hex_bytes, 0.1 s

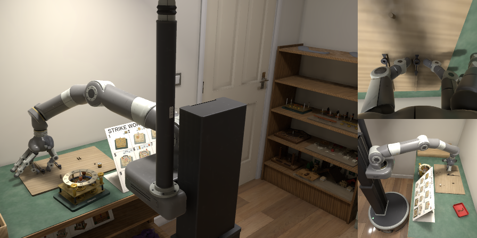R -640 807 1439, -5 100 -4, -77 -6 -63, 30, tips 0 -28 176, 30 124 157, 0 25 178, -30 124 157. Base. Camera 842, 1 35 94, 100 -3 0

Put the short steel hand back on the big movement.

800800800800800800DC180081F8008008008008007E1800800800800800800800
